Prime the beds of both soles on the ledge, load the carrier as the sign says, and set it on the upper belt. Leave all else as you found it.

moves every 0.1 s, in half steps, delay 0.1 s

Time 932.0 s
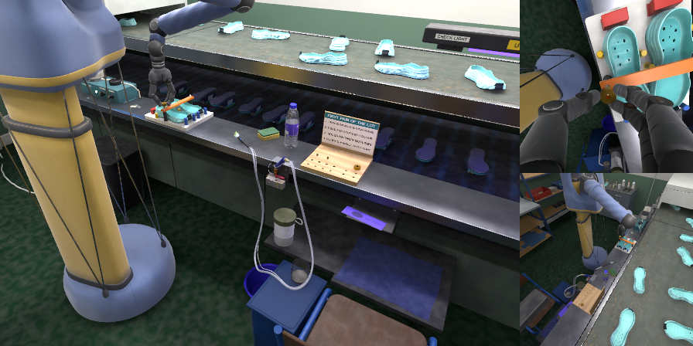C534 R383672673499600499579501562018t500479677i515520678m485519678e482549662

R507496488
R501498494
hold
Rt500506498
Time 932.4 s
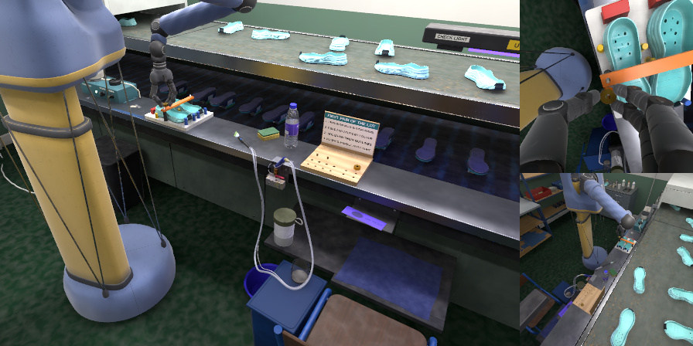C534 R384672671499600500579501562018t500479677i515520678m485519678e484548659

Rt500507497i500493498m500497499
Rt500508497i500492498
hold
Ri500491497m500496499
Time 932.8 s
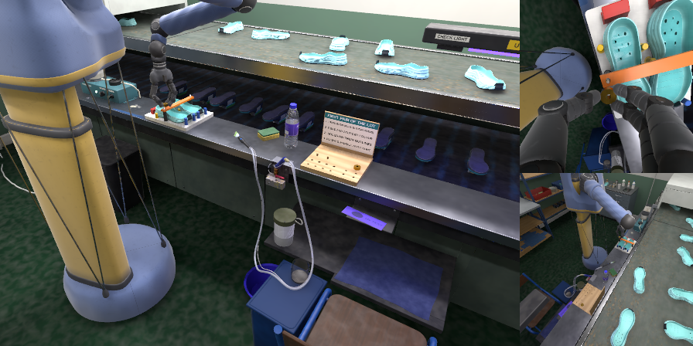C534 R384672671499600499579501562018t500479676i515520678m485519678e484548659

hold
hold
hold
R496498500
R494498503
